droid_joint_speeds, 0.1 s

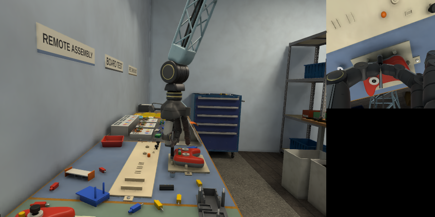R joints 35 49 -8 108 15 24 75, 527 -416 870, 0 0 -100, -63 -77 0, 0, tips 0 -12 157, 30 105 172, 0 9 159, -30 94 176. Torso joints 615. Camera 775 347 1103, -26 -96 -11, -97 26 3

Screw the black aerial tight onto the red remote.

[-0.38, 0.07, -0.47, -0.01, 0.79, 0.17, 1.41, 1.00, 0.000, 0.000, 0.000, 0.000, 0.000, 0.000, 0.000, 0.000, 0.000, 0.000, 0.000, 0.000, 0.000]
